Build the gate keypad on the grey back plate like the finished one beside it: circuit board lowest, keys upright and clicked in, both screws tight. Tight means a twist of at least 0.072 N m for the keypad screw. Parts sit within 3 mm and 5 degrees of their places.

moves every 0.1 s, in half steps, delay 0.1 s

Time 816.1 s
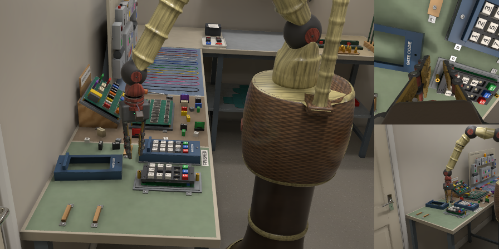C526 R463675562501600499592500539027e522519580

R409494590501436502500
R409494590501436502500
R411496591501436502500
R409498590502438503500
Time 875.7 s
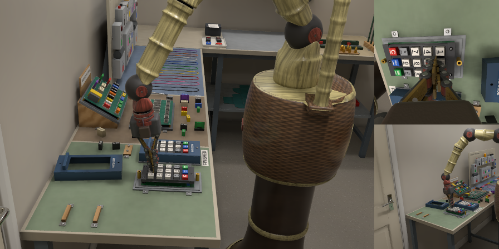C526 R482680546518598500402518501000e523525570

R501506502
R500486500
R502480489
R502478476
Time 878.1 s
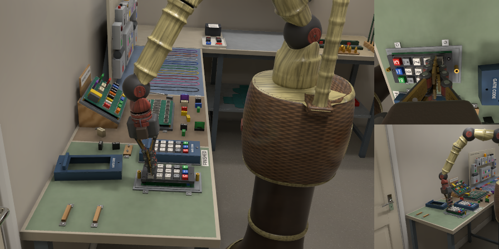C526 R480677539517599500402517507000e525524567

R415496532509566509540
R398496536510578510540
R392496541510586510540
R389496541508588511540
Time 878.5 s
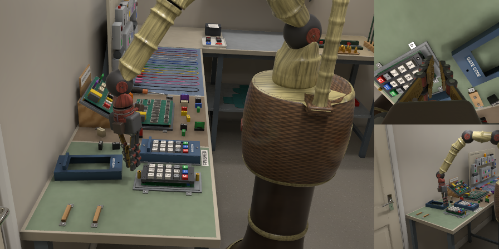C526 R462677545512599499415510552017e519528571

R390494539508586511540
R402494536505578511540
R413494533505570511540
R430496526503558510540
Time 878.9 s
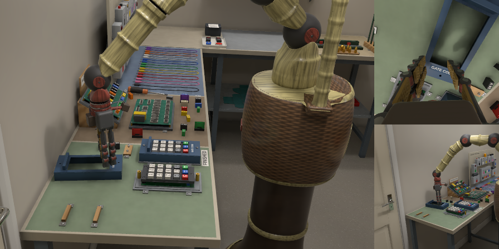C526 R440677552505600499457503590053e512535576

R442496522501548509540
R458496518499534506540
R472494513501524504540
R486494508500512503540
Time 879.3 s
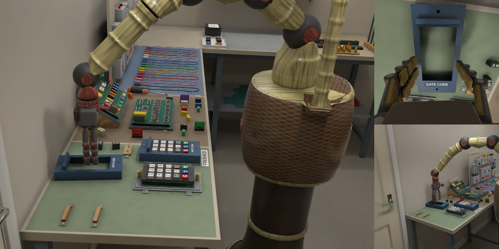C526 R429677556501600499486501599088e508541579

hold
R501496502
R503496500501500502500
hold
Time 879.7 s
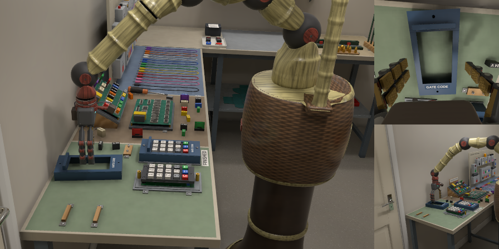C526 R427677557500600500489501599123e507541580

hold
hold
R501514502
R500532500
R502546499
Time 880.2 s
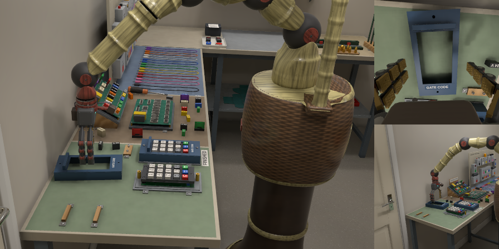C526 R427678556500600500490500599124e507542579

R500542500
R503534500
R504526502
Re482520496
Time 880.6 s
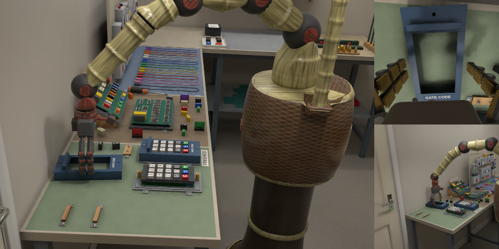C526 R427687556500600500490500599124e505549579

R504502502
hold
R503496500499500498472
hold
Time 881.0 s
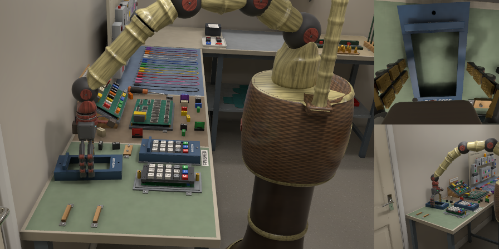C526 R427689556500600500490500599124e504550578

R502496503
hold
hold
hold
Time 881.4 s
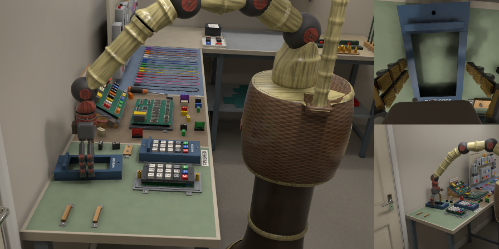C526 R427689556501600500490500599120e504550579

hold
hold
hold
hold
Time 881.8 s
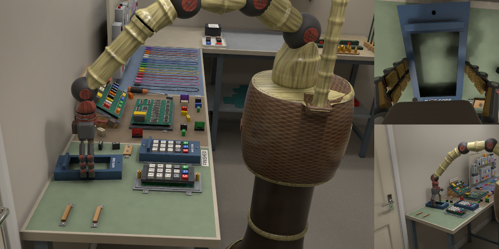C526 R427689556501600500490500599109e504550579

R503474500
R503450500
R504418499
R519406499500502500500
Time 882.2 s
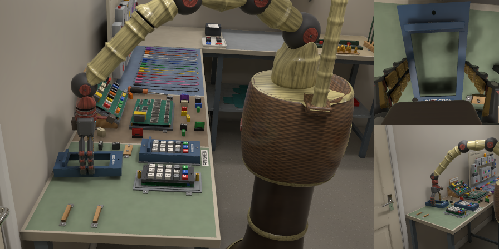C526 R427684556501600500490500599109e505547579

R556424492
R596456486500504500500
R625486482500506500500
R630492478500506500500
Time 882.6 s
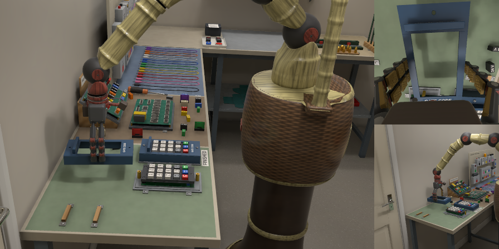C526 R440672554500600500492500600109e512532578

R631496480500506497500
R629496481500506497500
R626496481499506498500
R626496481499506498500
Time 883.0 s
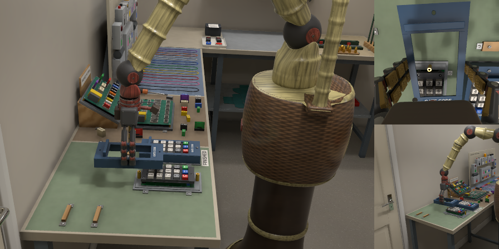C526 R466672550499600500496500600109e523519575

R618496482
R604496484499504498500
R584498486499504498500
R567504491
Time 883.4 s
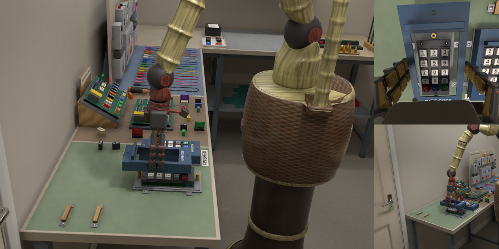C526 R488672547499600500500500600109e534512571

R541512495
R520518500
R506512501500502500500
hold
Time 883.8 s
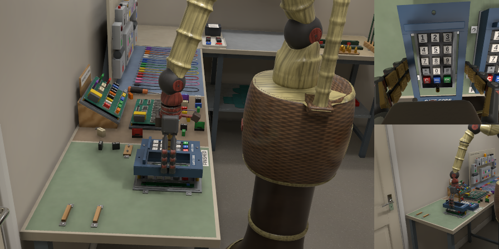C526 R495676546500600500500500600109e536512569

hold
R504494502
hold
R503502500
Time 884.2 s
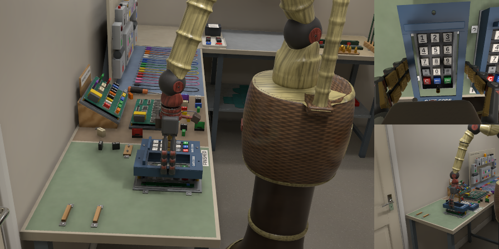C526 R495676546500600500501500600109e536512569

R502514499
R503526500
R503530500
R503530500
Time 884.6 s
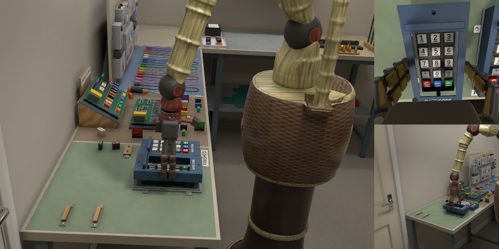C526 R495680546500600500501500600109e534515568

R504530502
R504526502
R501520502
R501514502500500500511
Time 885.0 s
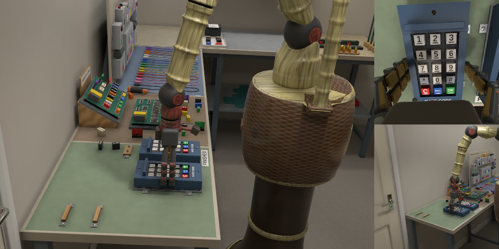C526 R495686545500600500501500600109e532520566

hold
hold
hold
hold
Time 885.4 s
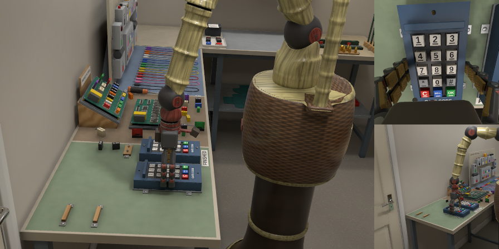C526 R495688546500600500501500600110e531522565

hold
hold
hold
hold
hold
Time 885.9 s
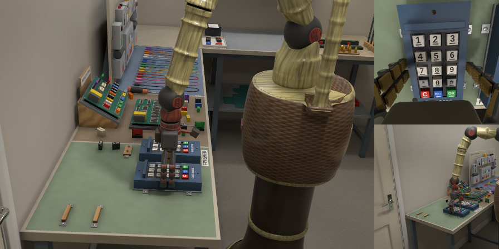C526 R495688545500600500501500600120e531522565

R504474502
R502452503500500500460
R494428512500500500460
R484424526500500500460
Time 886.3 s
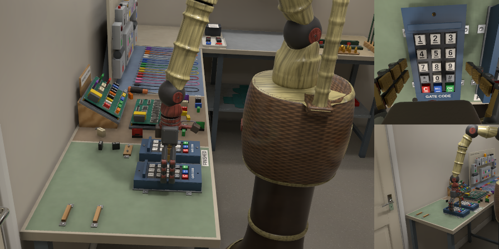C526 R495682546500600500501500600121e532518567

R459444556
R439474586500500500460
R424498604502500499460
R421500606502500499460
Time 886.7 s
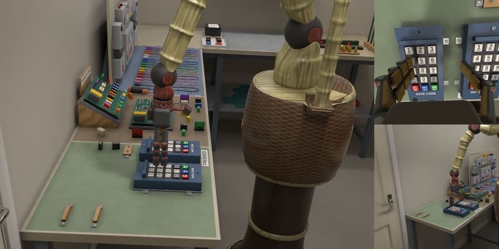C526 R486674558500600499501501600096e533512576

R425498605502500499460
R427494604501500502460
R429496603501500502460
R429496600501500502460
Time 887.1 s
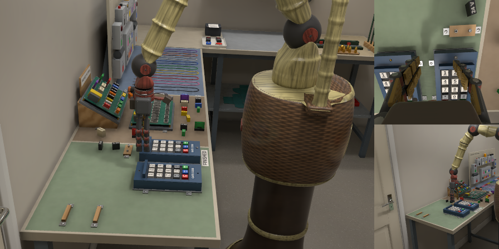C526 R470674578501600499501501600069e525515589

R433498592501500502460
R442500581501500502463
R460514561
R472526543
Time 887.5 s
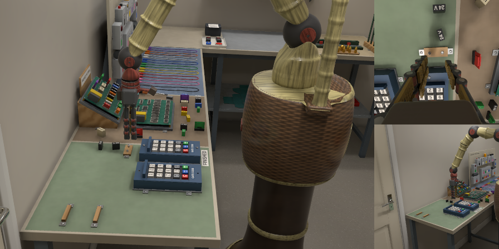C526 R457674595501600499501501600034e519519600

R488532521
R496528508
R501516502
R504504502501500502500
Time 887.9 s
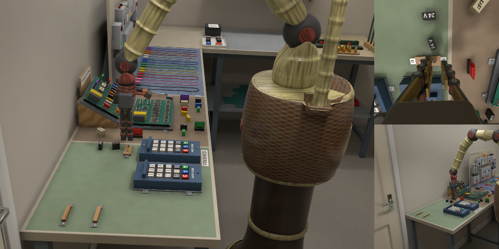C526 R454681599501600499501501600019e515525603

hold
hold
hold
R499510496
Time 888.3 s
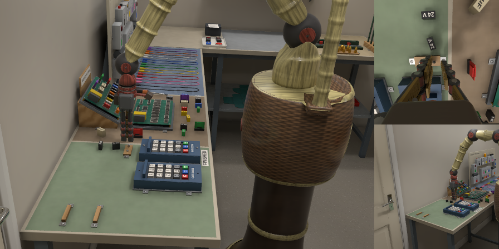C526 R454681599500600500501500600019e514525603

R499522491
R500530493
R500524497
R500520500
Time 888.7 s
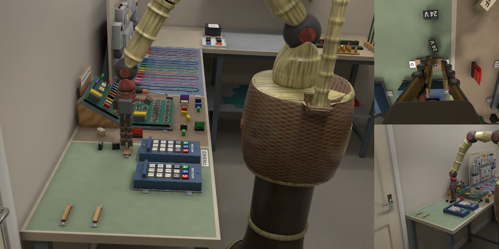C526 R454686597501600500501500600019e513529602

R503516500
hold
hold
hold
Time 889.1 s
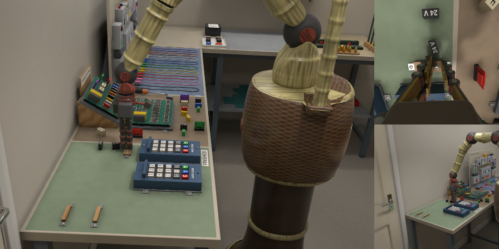C526 R454689597500600500501500600019e511531601

R501500502500500500490
R501500502500500500490
R501500502501500502490
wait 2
R502500503500500500482
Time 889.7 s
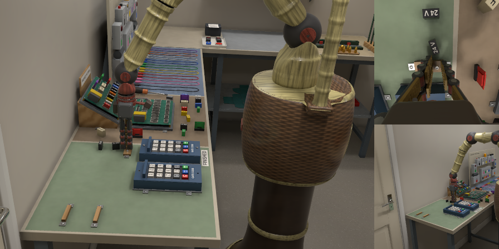C526 R454689597500600500501500600015e511531601

hold
hold
hold
hold
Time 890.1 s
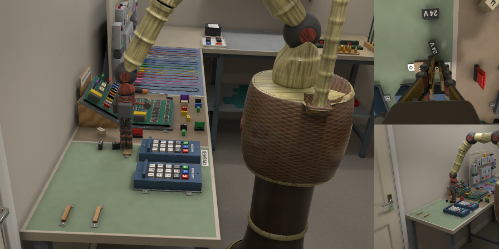C526 R454689597500600500501500600008e511532601

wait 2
R503486500
R503474500
R501462502
R503454500
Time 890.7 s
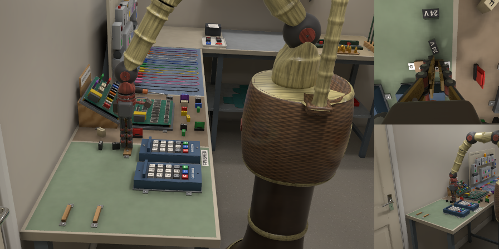C526 R454687597500600500501500600008e512530601

R505438496500502500500
R506428484500504500500
R515444449500514500500
R526470412499524498500
